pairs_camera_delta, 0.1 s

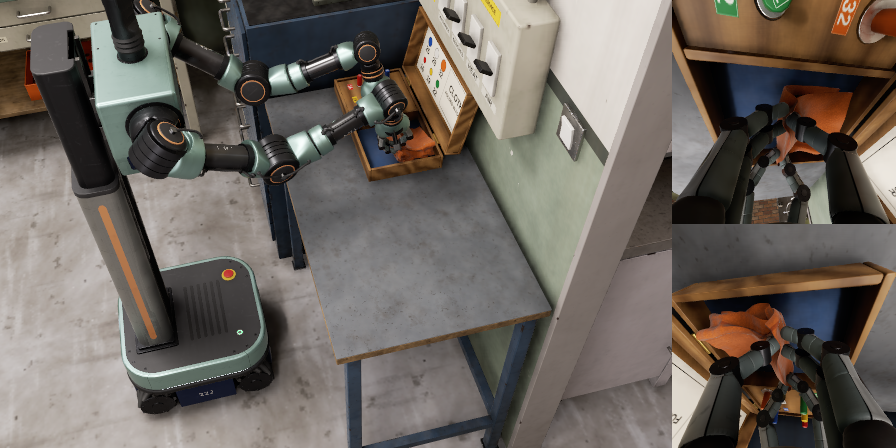R 159 -213 2023, 12 40 91, -97 22 3, 0, tips 0 -12 146, 12 4 146, -12 3 147. L 138 -280 2079, 25 77 58, 93 -36 8, 0, tips 0 10 145, 12 -2 146, -12 -3 147. Base. Camera 2267, -3 -65 -76

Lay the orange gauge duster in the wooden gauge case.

R: position x=-17 y=+16 z=+11 rotation rx=+1.3 ry=-2.1 rz=+1.8 grip=+1 thumb thumb_x=+0 thumb_y=+14 thumb_z=-6 index index_x=+0 index_y=-10 index_z=-4 middle middle_x=+0 middle_y=-12 middle_z=-6 | L: position x=-18 y=+14 z=+12 rotation rx=-2.9 ry=-1.2 rz=+1.8 grip=+1 thumb thumb_x=+0 thumb_y=-12 thumb_z=-6 index index_x=+0 index_y=+8 index_z=-4 middle middle_x=+0 middle_y=+12 middle_z=-6 | base forward=+0 left=+0 turn_left=+0.0
